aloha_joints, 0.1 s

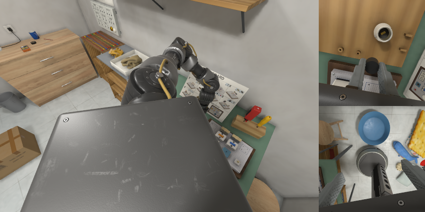R joints 167 60 -135 140 -83 40 -162, 310 -400 545, 0 0 -100, -64 -77 0, 110. L joints 65 64 -102 93 -56 -12 61, 406 488 112, 0 0 -100, 82 57 0, 24. Torso joints 933. Base. Head 80 52. Camera 64 74 822, 11 60 -79, 98 -17 0
[1.133, 1.117, -1.782, 1.627, -0.973, -0.217, 1.065, 0.22, 2.909, 1.055, -2.359, 2.444, -1.455, 0.700, -2.833, 1.00, 0.933, 0.000, 0.000, 0.000, 1.395, 0.911]

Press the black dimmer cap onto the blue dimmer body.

[1.163, 0.987, -1.767, 1.660, -1.050, -0.261, 1.226, 0.00, 2.910, 1.057, -2.360, 2.443, -1.456, 0.699, -2.835, 1.00, 0.933, 0.000, 0.000, 0.000, 1.395, 0.911]
